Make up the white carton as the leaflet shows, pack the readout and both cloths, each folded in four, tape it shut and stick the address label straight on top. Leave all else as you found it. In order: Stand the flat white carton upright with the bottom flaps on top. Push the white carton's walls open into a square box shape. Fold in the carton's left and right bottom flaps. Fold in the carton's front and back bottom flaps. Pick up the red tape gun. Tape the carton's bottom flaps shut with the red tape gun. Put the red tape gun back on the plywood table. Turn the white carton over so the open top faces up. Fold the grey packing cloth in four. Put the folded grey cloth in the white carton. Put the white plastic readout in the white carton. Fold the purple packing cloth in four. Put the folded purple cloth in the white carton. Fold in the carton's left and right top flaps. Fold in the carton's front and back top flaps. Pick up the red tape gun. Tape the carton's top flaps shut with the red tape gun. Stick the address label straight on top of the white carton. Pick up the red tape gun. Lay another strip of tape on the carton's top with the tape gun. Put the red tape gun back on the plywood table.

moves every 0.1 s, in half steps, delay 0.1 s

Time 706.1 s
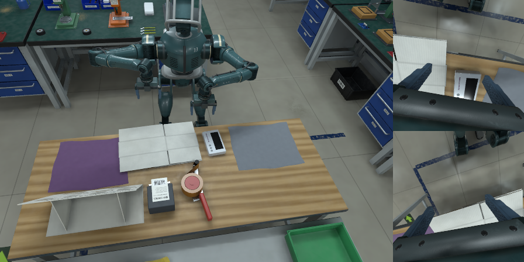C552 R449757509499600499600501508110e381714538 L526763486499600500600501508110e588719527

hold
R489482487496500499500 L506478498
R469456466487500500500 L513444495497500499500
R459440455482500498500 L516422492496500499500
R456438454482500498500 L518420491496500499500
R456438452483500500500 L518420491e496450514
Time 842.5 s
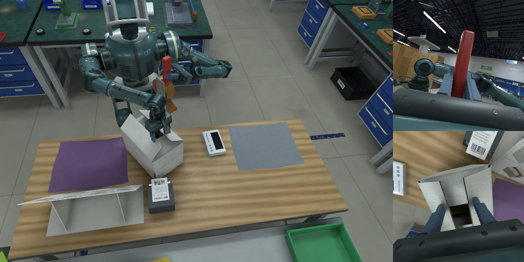C552 R475733422501600500426500432056e406682454 L476677464436454439432497573022e556734549

R500518500500500500490 L465502527497502497500
R500522500e500500500 L464502525496502495500
R498522501e500502500 L466502523495500498500e481534483
R498520501 L466502525495500498500e473544478
R498524501 L466504523497500497500
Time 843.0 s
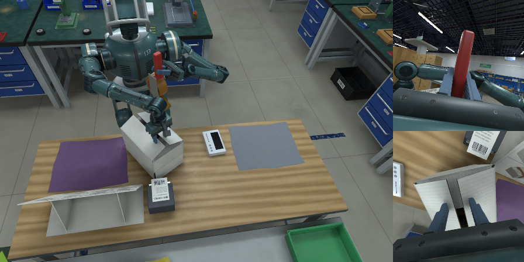C552 R475738423501600500426500432045e406683454 L466678471434454441432502574022e552741546

R500524500501500502500 L469502519497502497500
R500524500 L482500510497502499500
L494500502
R497510499
L499498498500500500500
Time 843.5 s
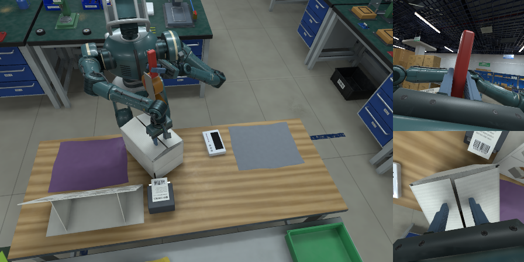C552 R475741423500600500426500432044e406685453 L461678475432454442433505574022e548747542

hold
R497508499 L497500497
R497514499 L476502487499500498500
R498520501 L452506477499498496500e448544436
R497524499 L441508472497498497500e424556427
R497524499 L440510474e423550438
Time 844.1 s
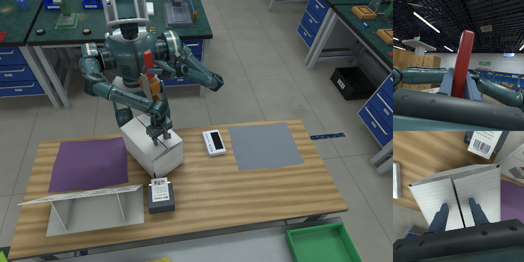C552 R475743423500600500426500432044e405686453 L456679472432455442432507573022e543752534

R500518500 L443508484497500499500e428540451
L447508493497500497500e430538463
R500510500 L448510497e429536472
L448508497499500496500e426534475
L446508498497500497500e423532480
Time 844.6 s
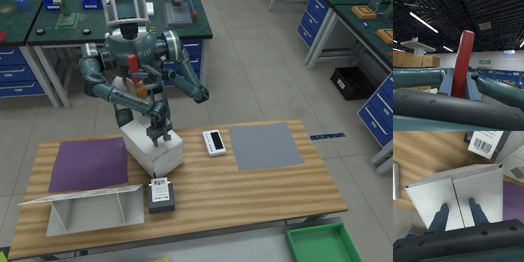C552 R475745423500600500426500432044e406687452 L440682468431455443432511573022e522764522

L447510500e424530489
L454512508497500499500e430532501
L464514517e437532514
L466514523499500498500e440534521
L466514523497502499500e440530528
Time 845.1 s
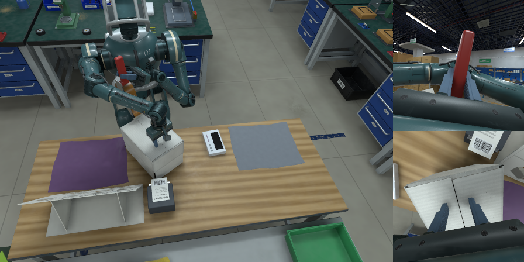C552 R475745423500600500426500432044e406687452 L427686470430455444433515572022e502772521

L466516525497502499500e441528531
L469514521499500498500e445524532
L481506513499500498500e466512518
Le491504505
L500500500
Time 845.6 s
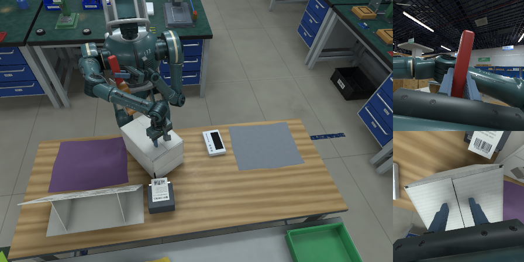C552 R475745423501600500426500432044e406687452 L419689476429456445433517572022e488779528

hold
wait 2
L501500497
L501500496
hold
hold
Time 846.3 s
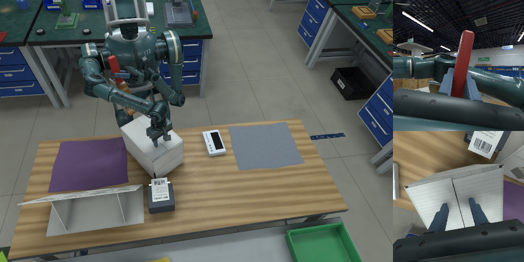C552 R475745423500600500426500432044e406687452 L419690476429456445433518572022e488779528

hold
L502524499e506512528
L504548499e512522553
L504554499e518522557
L501552497e522516550
